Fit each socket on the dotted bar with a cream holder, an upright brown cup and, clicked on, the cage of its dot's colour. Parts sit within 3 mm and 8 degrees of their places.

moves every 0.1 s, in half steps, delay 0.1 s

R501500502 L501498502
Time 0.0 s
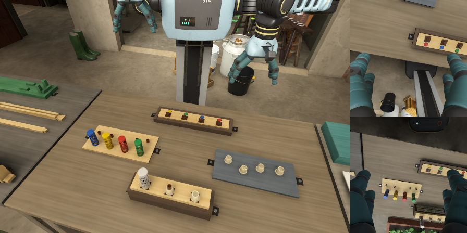C544 R467562432500600500600500494112t519434631i519566631m481566631r481434631e420510492 L564587391500600500400500506112t519566631i519434631m481434631r481566631e623543439

B504503496
B514510486
B527520473
R505500492 B538528463
B544532457
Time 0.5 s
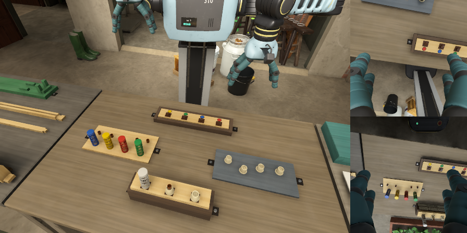C544 R468562427500600500599500487112t519434631i519566631m481566631r481434631e425509489 L561587380500600500401500513112t519566631i519434631m481434631r481566631e624543422

L504504495 B545531457
B539527462
B528520472
B514511485
hold
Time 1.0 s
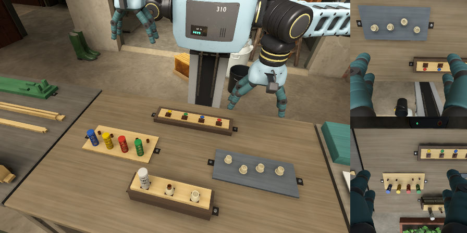C544 R469562414500600501597500476112t519434631i519566631m481566631r481434631e433510484 L557588356500600501403500525112t519566631i519434631m481434631r481566631e623543393

hold
hold
hold
hold
hold
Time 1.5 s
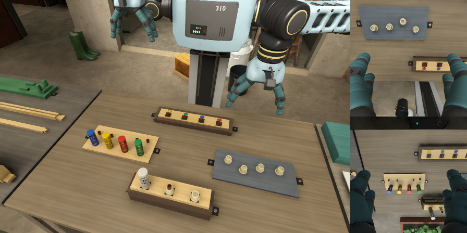C544 R469562415500600500597500476112t519434631i519566631m481566631r481434631e433510483 L556587358500600500403500524112t519566631i519434631m481434631r481566631e623543394

hold
hold
hold
hold
hold
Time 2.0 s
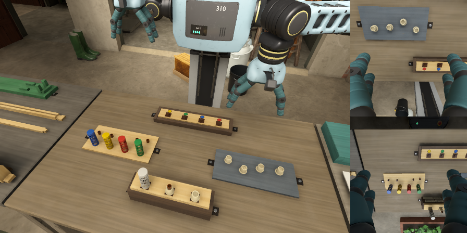C544 R469562415500600500597500476112t519434631i519566631m481566631r481434631e433510483 L557587358500600500403500524112t519566631i519434631m481434631r481566631e623543394

hold
R495496503
R479494503496500498500
R457490502492502495500e484516528
R431488501488502491500e475528545
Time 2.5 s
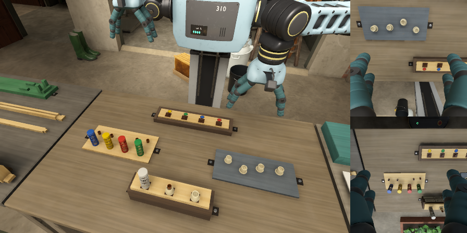C544 R467561415501600499597499476112t519434631i519566631m481566631r481434631e432511485 L557587358500600500403500524112t519566631i519434631m481434631r481566631e623543394

R408488505484502489500e469540558
R389492509479500484500e461558567
R379504515477496481500e455578570
R376520517476488479500e451598566
R381544514477480476500e450616553
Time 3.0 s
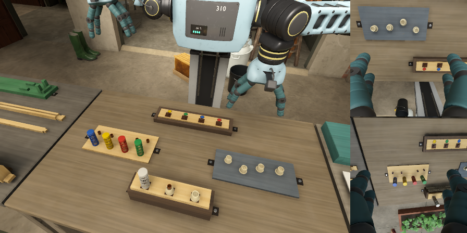C544 R446560416513598486596484477112t519434631i519566631m481566631r481434631e424523497 L557587358500600500403500524112t519566631i519434631m481434631r481566631e623543394

R399568506478470474500e449632532
R426590492478458474500e452640505
R462608471477444476500e456644477
R500616449477432481500e464640442
R538618427479424487500e472630410 Le497502499
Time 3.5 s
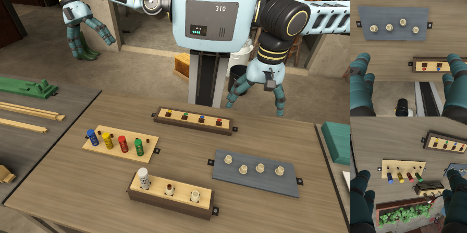C544 R433576414535591478594466508112t519434631i519566631m481566631r481434631e415549499 L556587358500600500403500524112t519566631i519434631m481434631r481566631e623543394

R571612412481418495500e481610381
R596598399482414506500e494582364
R611584397484412516500e508550347
R616568402486412527500e518516345
R609554413486416536500e528492351
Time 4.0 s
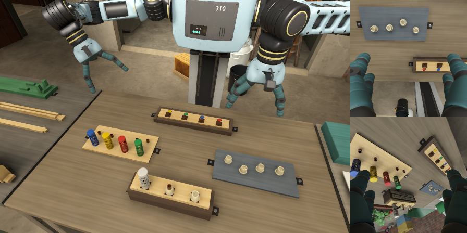C544 R448595396543590491575470559112t519434631i519566631m481566631r481434631e414565474 L556587358500600500403500524112t519566631i519434631m481434631r481566631e623543394

R594540424489420544500e536466360
R575528435489428548500e540450379 Le496502498
R555520444492436549500e543442396 Le496502498
R535512454492446546500e542438417
R521504465493456543500e539446433
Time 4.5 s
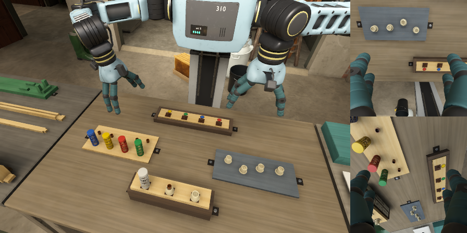C544 R462602383517598501544491590112t519434631i519566631m481566631r481434631e421557452 L557587358500600500403500524112t519566631i519434631m481434631r481566631e623543394

R510500473495466535500e531456454
R503498482496476525500e523470468
R501498490497486515500e516482479
Re508488490
hold
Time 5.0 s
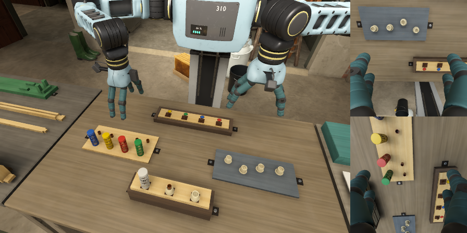C544 R463602379501600500529499596112t519434631i519566631m481566631r481434631e425551446 L557587358500600500403500524112t519566631i519434631m481434631r481566631e623543394

hold
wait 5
R502496503
hold
hold
hold
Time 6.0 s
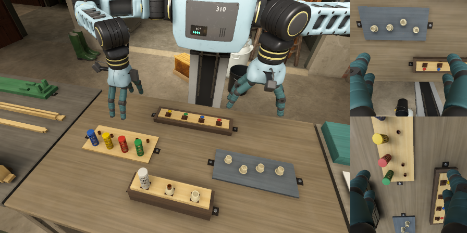C544 R463602379500600500529500596112t519434631i519566631m481566631r481434631e425550446 L557587358500600500403500524112t519566631i519434631m481434631r481566631e623543394

R499500503t500501500i500499500m500499500r500501500 Lt500499500i500501500m500501500r500499500
R498500504500496500500t500512500i500488500m500488500r500512500 L498498501t500488500i500512500m500512500r500488500
R493500504498492501500 L496500500
R487500505498484501500t500511500i500489500m500489500r500511500 L490502499t500489500i500511500m500511500r500489500
R481500507500476500500t500511499i500490499m500490499r500510499 L487506498t500489500i500511500m500511500r500489500
R471500510500466500500t500511500i500489500m500489500r500511500 L485512497t500489500i500511500m500511500r500489500
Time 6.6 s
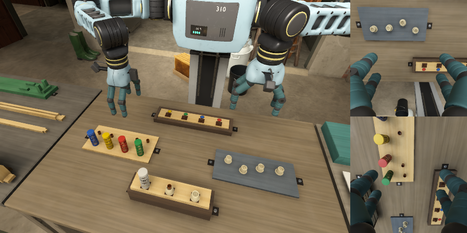C544 R462602379500600500524500597091t519447631i519554632m481554632r481446632e425550446 L556588357500600500403500525091t519553631i519446631m481446631r481554631e623543393

R465502511500458500500t500511500i500489500m500489500r500511500 L482520497t500489500i500511500m500511500r500489500
R459504513500452500500t500512500i500489500m500489500r500511500 L481532495t500489500i500511500m500511500r500489500
R454506513500448500500t500512500i500489500m500489500r500511500 L481542495t500489500i500511500m500511500r500489500
R453508514500446500500t500512500i500489500m500489500r500511500 L484554496t500489500i500511500m500511500r500489500
R453512514500446500500t500512500i500489500m500489500r500511500 L485564497t500490500i500511500m500511500r500489500
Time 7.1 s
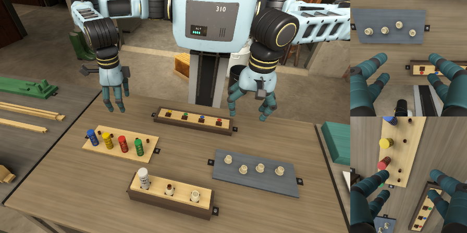C544 R453603381500600500492500600054t519467631i519537631m481537631r481463631e422552451 L552594356500600500403500524055t519534631i519463632m481463632r481537632e619546392

R453514514500446500500t500505500i500488500m500488500r500512500 L487570498t500495500i500505500m500505500r500495500e488522491
R450518513498444501500t500505500i500495500m500495500r500505500 L490576499t500497500i500505500m500505500r500495500e488524491
R450522513498444501500i500494500m500494500r500506500 L490576499t500497499i500504499m500504499r500496499e491524493
R450528513498444501500t500504499i500496499m500496499r500504499 L493578500t500496499i500504499m500504499r500496499
R450536513501446502500t500501500i500498500m500498500r500502500 L495578499t500499500
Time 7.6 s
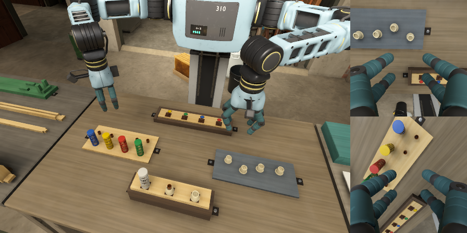C544 R444607383500600499456501590035t519475631i519526631m481526631r481474631e419554456 L549608355500600500403500524040t519527631i519471631m481471631r481529631e617550390

R451542511501448502500i500499500m500499500r500501500 L496580500t500501500i500501500m500501500r500499500
R453550511500452500500 L498576501
R457556509500456500500 L498574501
R461560509498460501500 L501568502
R467566508498466501500 L501560502
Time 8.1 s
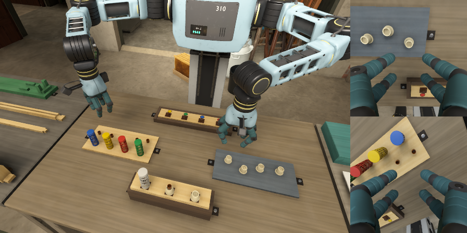C544 R435617385500600500430500572034t519475631i519525631m481525631r481475631e417557460 L548623355500600500403500524040t519528631i519472631m481472631r481528631e616556389

R475568505498472501500 L501552502
R481570507500480500500 L501546502
R487566505500486500500 L501538502
R490558503 L501530502
R497548502498494501500 L501520502
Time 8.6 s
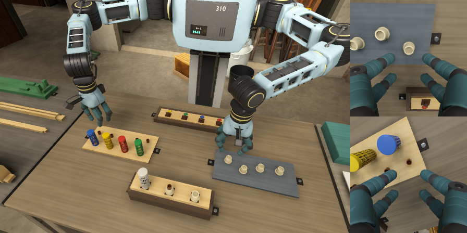C544 R430630386500600500421500561034t519475631i519525631m481525631r481475631e417561460 L548632355500600500403500524040t519528631i519472631m481472631r481528631e615560389

R499538503 L501514502
R501528502
R501518502
hold
hold
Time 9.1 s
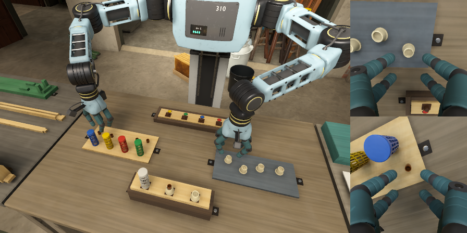C544 R430635386500600500420500560034t519475631i519525631m481525631r481475631e417563460 L548634355500600500403500524040t519528631i519472631m481472631r481528631e615561389

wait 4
L504498502
hold
hold
L502498503
hold
hold
hold
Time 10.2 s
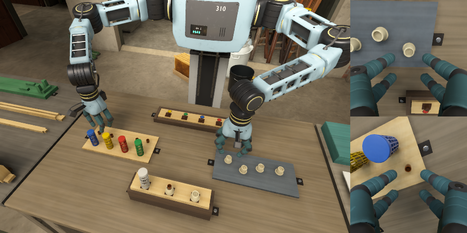C544 R430636386500600500420500560034t519475631i519525631m481525631r481475631e417563460 L548634355500600500403500524040t519528631i519472631m481472631r481528631e615561389

L503512501t500488500i500512500m500512500r500488500
L503526501
L501536502t500488500i500512500m500512500r500488500
L501538502t500498499i500503499m500503499r500497499
L501530502t500498499i500504499m500504499r500496499
L501522502t500499500i500501500m500501500r500499500
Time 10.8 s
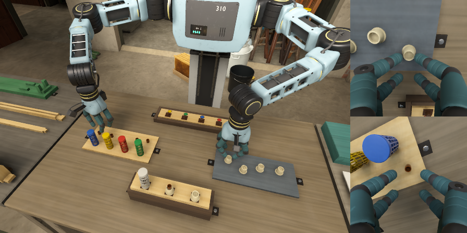C544 R430636386500600500420500560034t519475631i519525631m481525631r481475631e417563460 L548639355500600500403500524017t519516631i519483631m481483631r481517631e614564389

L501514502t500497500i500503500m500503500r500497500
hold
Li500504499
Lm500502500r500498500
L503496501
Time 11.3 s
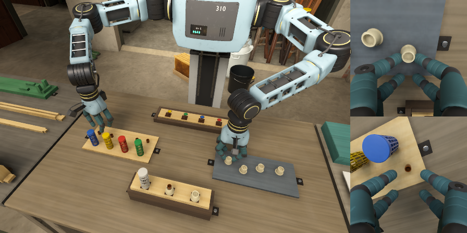C544 R430636386500600499420500560034t519475631i519525631m481525631r481475631e417563460 L548641355500600500403500524015t519515631i519484631m481486631r481514630e614564389

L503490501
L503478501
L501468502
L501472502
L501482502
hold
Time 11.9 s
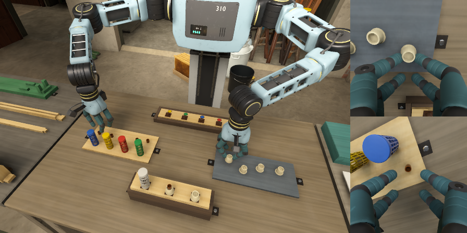C544 R430636386500600500420500560034t519475631i519525631m481525631r481475631e417563460 L548637355500600500403500524014t519515631i519485631m481488631r481513631e615563389

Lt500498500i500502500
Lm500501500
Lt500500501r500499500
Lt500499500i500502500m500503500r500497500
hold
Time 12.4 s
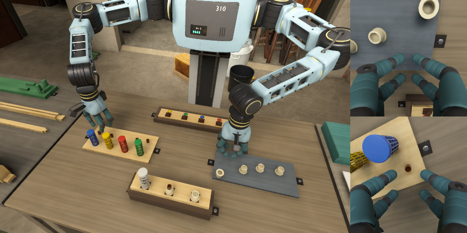C544 R430636386500600500420500560034t519475631i519525631m481525631r481475631e417563460 L548637355500600500403500524009t519513631i519488630m481488631r481512630e615563389

L501498502t500505500i500494501m500493501r500506501
L498492497500498500500t500517501i500482501m500481501r500518501
L496486489500496500500t500516500
L489482474500488500500t500511500r500513500
L482480457498480501500
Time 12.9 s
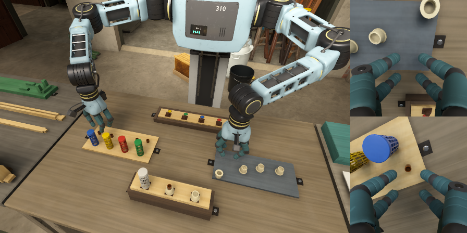C544 R430636386500600499420500560034t519475631i519525631m481525631r481475631e417563460 L548636354500600500403500523036t519527631i519474631m481474632r481525632e613562388

L474480444498472501500
L469484432498466501500
L466490427500460500500
L465496425500458500500
L468502430498460501500
